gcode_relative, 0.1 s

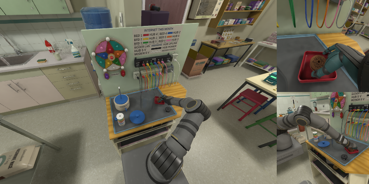R 562 -288 32, 42 33 -85, 62 -78 0, 46, tips 13 -1 105, 13 79 105, 6 37 61. Base. Head -18 44. Camera 18 132 766, 68 -22 -69, -31 -95 0

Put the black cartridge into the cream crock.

G91 G1 X-4.3 Y-3.2 Z6.9 A0.0 B0.0 C0.0 S46.5
